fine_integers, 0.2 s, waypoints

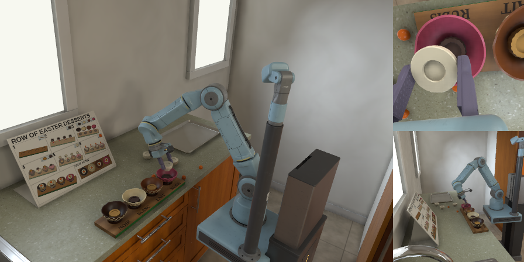R 433 168 108, -41 -8 -91, -20 98 0, 51. Base. Camera -422 1034 884, 56 -71 -43, -76 -64 7
43326,16828,10755,2666,-26936,591,5068,0,0,0

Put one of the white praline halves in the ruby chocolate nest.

42543,17802,8032,2767,-26883,626,4715,-3,45,-1
